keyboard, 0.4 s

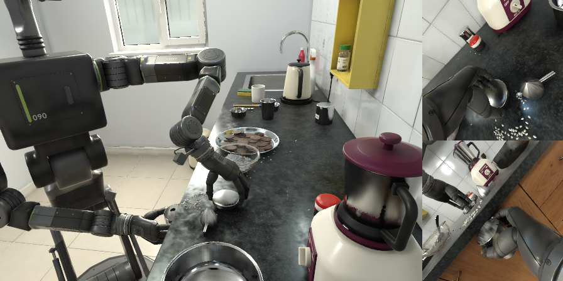R -138 556 654, 84 9 54, 54 0 -84, 68, tips 15 6 124, 21 88 125, 4 89 125, -12 89 121, -28 89 109. L 14 476 626, 1 100 -1, -96 1 27, 72, tips 14 -2 124, 22 -89 125, 4 -89 125, -13 -82 121, -28 -84 109. Camera 1410, -3 42 91, 100 6 0

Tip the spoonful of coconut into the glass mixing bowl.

R> x15 L> a49 w11 q2 l1 x15
